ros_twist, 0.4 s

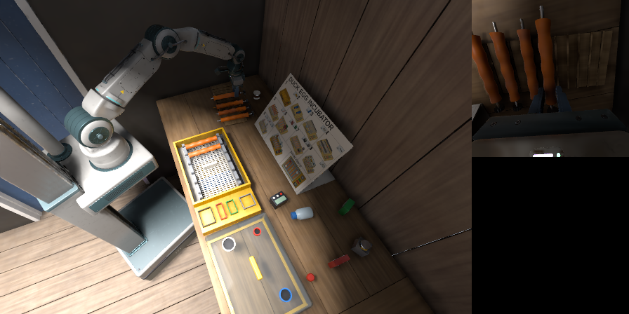R 723 -50 56, 1 0 -100, 51 86 0, 22. Base. Camera 24 -708 881, 40 38 -83, 69 -73 0

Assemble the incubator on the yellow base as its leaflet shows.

twist: {linear: {x: -0.170, y: -0.110, z: 0.116}, angular: {x: -0.02, y: -0.05, z: 0.05}}
gripper: {position: 0.013}
cmd_vel: {linear: {x: 0.000, y: 0.000}, angular: {z: 0.000}}
